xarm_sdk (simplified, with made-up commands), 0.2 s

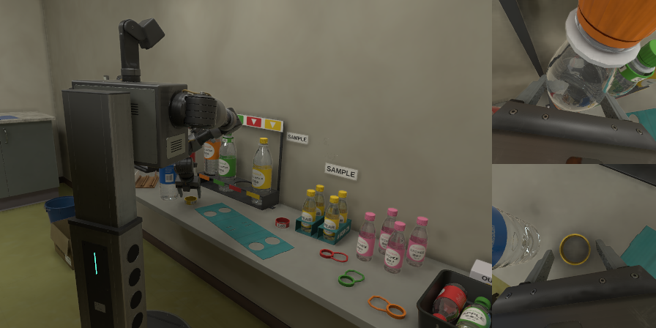R 426 -13 42, 48 14 -87, 29 -96 0, 80. L 711 17 274, 48 -57 -66, -77 -64 0, 93. Base. Camera -902 -776 629, 91 33 -27, 35 -94 4
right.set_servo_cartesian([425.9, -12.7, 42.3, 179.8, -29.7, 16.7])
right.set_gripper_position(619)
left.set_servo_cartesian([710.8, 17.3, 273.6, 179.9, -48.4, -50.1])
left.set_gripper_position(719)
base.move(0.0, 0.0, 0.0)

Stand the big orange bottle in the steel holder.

right.set_servo_cartesian([427.1, -12.3, 31.2, 179.9, -30.0, 16.6])
left.set_servo_cartesian([708.7, 17.7, 240.3, 180.0, -48.7, -50.2])
left.set_gripper_position(609)
